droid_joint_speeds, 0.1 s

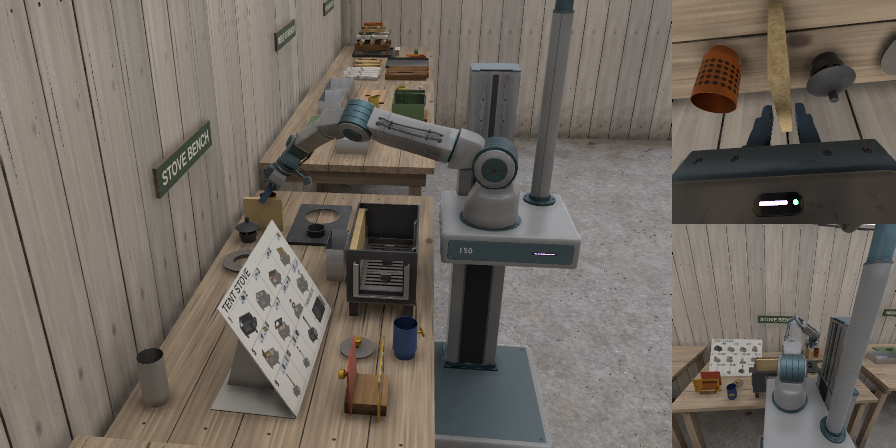R joints 97 73 -43 64 89 44 102, -244 -707 781, 0 -57 -82, 100 0 0, 27. Torso joints 487. Base. Camera 1687 -197 1625, -89 -12 -43, -13 99 -2

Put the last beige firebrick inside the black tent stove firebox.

[0.00, 0.00, 0.00, 0.00, 0.00, 0.00, 0.00, 0.75, 0.000, 0.000, 0.000, 0.00]
